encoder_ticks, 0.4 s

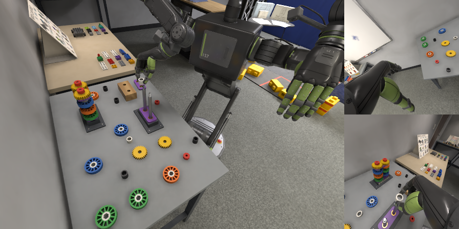R joints 129 16 -118 104 -85 102 -6, 480 -138 201, 41 -2 -91, -3 -100 1, 8, tips 15 31 124, 15 63 125, 7 43 67, -10 40 60, -20 38 54. L joints 117 71 -75 112 89 -97 40, 417 328 308, 0 0 -100, -100 0 0, 96, tips 15 12 123, 21 -106 124, 4 -106 125, -13 -107 122, -28 -104 102. Torso joints 337. Base. Camera 874 250 565, -60 -36 -71, -57 82 7
3519,2230,704,3231,1085,3207,1981,8,15,31,124,15,63,125,7,43,67,-10,40,60,-20,38,54,3382,2859,1198,3318,3066,946,2503,96,15,12,123,21,-106,124,4,-106,125,-13,-107,122,-28,-104,102,337,0,0,2048

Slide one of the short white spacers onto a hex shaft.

3487,2213,695,3239,1070,3190,2020,0,15,38,122,16,57,124,7,43,67,-10,40,60,-20,39,54,3382,2858,1198,3319,3066,946,2504,96,15,12,123,21,-106,124,4,-106,125,-13,-107,122,-28,-104,102,337,0,0,2048
